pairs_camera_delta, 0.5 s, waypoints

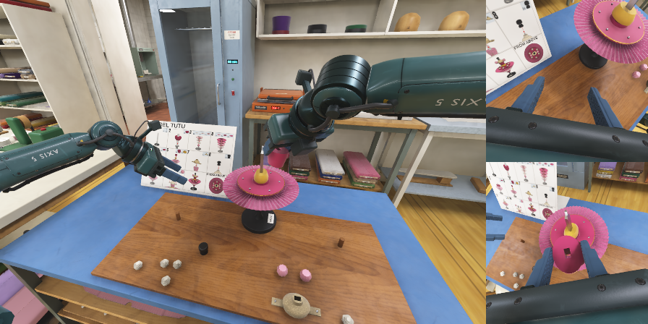R 80 -31 440, -21 30 93, 95 -15 26, 43. L -193 35 581, 62 46 63, 47 42 -77, 70. Base. Camera 526, 0 -87 -49

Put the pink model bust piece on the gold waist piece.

R: position x=-37 y=-26 z=+21 rotation rx=+0.2 ry=+24.9 rz=+14.0 grip=-9 | base forward=+0 left=+0 turn_left=+0.0
